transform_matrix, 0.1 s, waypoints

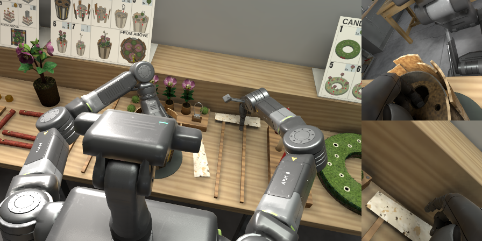R 698 -235 924, 0 0 -100, 100 5 0, 72, tips 15 -13 123, 15 106 123, 6 43 74, -10 40 66, -21 40 59. L 463 84 996, 0 0 -100, 79 61 0, 11, tips 14 -29 124, 16 -65 125, 7 -45 63, -10 -43 56, -22 -42 50. Base. Camera -194 -88 1796, 68 8 -73, 17 -98 6
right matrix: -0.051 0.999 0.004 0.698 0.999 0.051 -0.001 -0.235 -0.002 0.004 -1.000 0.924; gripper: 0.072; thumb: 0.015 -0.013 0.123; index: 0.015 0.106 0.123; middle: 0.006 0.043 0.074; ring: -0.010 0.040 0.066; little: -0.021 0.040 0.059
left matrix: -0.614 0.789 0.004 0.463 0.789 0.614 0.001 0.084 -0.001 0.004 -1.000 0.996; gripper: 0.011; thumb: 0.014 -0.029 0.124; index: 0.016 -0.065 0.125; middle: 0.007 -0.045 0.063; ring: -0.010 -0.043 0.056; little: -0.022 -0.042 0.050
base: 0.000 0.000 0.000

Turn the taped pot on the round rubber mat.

right matrix: -0.051 0.999 0.004 0.697 0.999 0.051 -0.002 -0.235 -0.002 0.004 -1.000 0.924; thumb: 0.016 -0.012 0.123; index: 0.015 0.105 0.124; middle: 0.007 0.044 0.073; ring: -0.010 0.040 0.065
left matrix: -0.623 0.782 0.007 0.463 0.782 0.623 0.001 0.084 -0.004 0.006 -1.000 0.996; gripper: 0.000; thumb: 0.014 -0.029 0.123; index: 0.017 -0.065 0.125; middle: 0.007 -0.044 0.063; little: -0.021 -0.042 0.051
